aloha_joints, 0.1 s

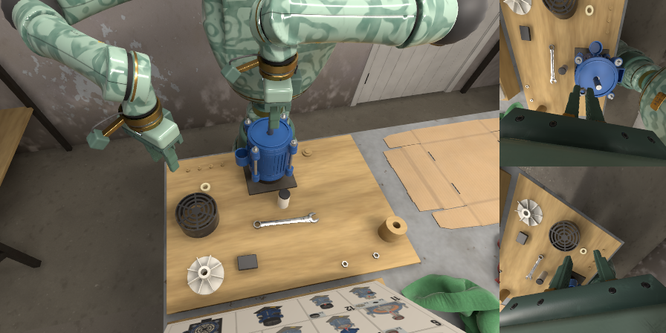R joints 91 57 -90 109 -126 106 56, 444 -279 1034, 0 1 -100, -61 -79 0, 40. L joints 95 6 -87 97 -128 115 139, 388 -40 1078, 0 1 -100, -100 6 0, 12. Torso joints 388. Base. Camera 800 -112 1483, -59 2 -81, 7 100 -2
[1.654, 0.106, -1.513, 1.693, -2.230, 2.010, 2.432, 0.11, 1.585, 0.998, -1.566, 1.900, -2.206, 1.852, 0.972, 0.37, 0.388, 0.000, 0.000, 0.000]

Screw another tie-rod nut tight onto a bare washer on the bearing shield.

[1.612, -0.002, -1.521, 1.533, -2.276, 1.988, 2.541, 0.00, 1.585, 0.998, -1.566, 1.901, -2.206, 1.852, 0.973, 0.37, 0.388, 0.000, 0.000, 0.000]
